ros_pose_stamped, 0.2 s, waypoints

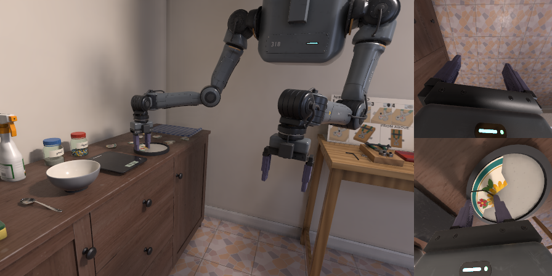R 317 -589 832, -1 0 -100, -97 25 1, 47. L 454 96 909, 0 0 -100, 0 100 0, 94. Base. Camera 1053 193 1171, -84 -48 -26, -51 86 5
right_pose: {position: {x: 0.3167, y: -0.5894, z: 0.8315}, orientation: {x: 0.614, y: -0.789, z: -0.002, w: 0.003}}
right_gripper: {position: 0.0467}
left_pose: {position: {x: 0.4543, y: 0.0956, z: 0.9087}, orientation: {x: 0.000, y: -1.000, z: 0.000, w: 0.000}}
left_gripper: {position: 0.0940}
base: {forward: 0.0000, left: 0.0000, turn_left: 0.000}

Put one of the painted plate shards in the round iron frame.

right_pose: {position: {x: 0.3168, y: -0.5894, z: 0.8318}, orientation: {x: 0.614, y: -0.789, z: -0.002, w: 0.003}}
right_gripper: {position: 0.0707}
left_pose: {position: {x: 0.4544, y: 0.0957, z: 0.9091}, orientation: {x: 0.000, y: -1.000, z: 0.000, w: 0.000}}
base: {forward: 0.0000, left: 0.0001, turn_left: 0.000}
